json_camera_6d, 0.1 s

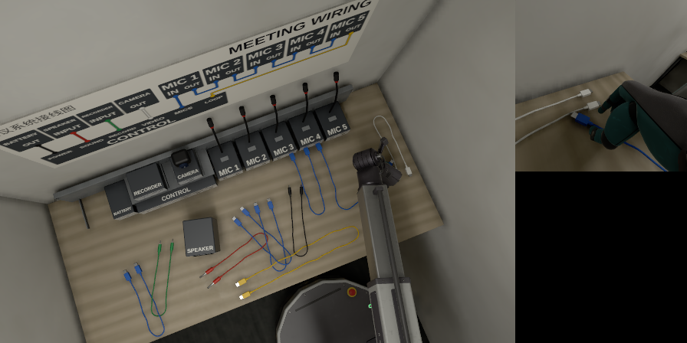R 489 -5 1383, 19 -11 98, 80 59 -9, 13, tips 15 25 122, 15 70 123, 6 37 86, -9 31 78, -19 32 70. Base. Camera 1404, 0 -18 -98
{"arm": {"position": [0.489, -0.005, 1.383], "rotation": [0.568, -0.799, -0.198, 0.802, 0.591, -0.087], "gripper": 0.013, "thumb": [0.015, 0.025, 0.122], "index": [0.015, 0.070, 0.123], "middle": [0.006, 0.037, 0.086], "ring": [-0.009, 0.031, 0.078], "little": [-0.019, 0.032, 0.070]}, "base": [0.000, 0.000, 0.000]}

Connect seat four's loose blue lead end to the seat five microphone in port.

{"arm": {"position": [0.492, -0.008, 1.386], "rotation": [0.567, -0.799, -0.198, 0.802, 0.591, -0.087], "gripper": 0.013, "thumb": [0.015, 0.025, 0.122], "index": [0.015, 0.070, 0.123], "middle": [0.006, 0.037, 0.086], "ring": [-0.009, 0.031, 0.077], "little": [-0.018, 0.033, 0.071]}, "base": [0.000, 0.000, 0.000]}
